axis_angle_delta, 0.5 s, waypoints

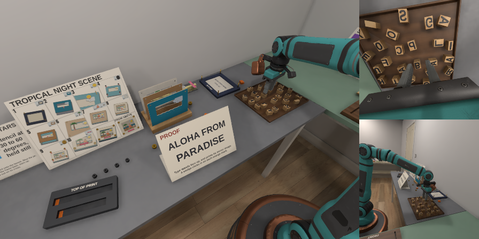R 578 -343 68, 0 0 -100, 4 100 0, 33. Base. Camera 253 432 632, 57 -37 -73, -59 -80 -6

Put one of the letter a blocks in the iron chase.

position: 1.8 -6.3 -1.8; rotation: -0.05 0.00 1.00 7.1
base: 0.0 0.0 0.0
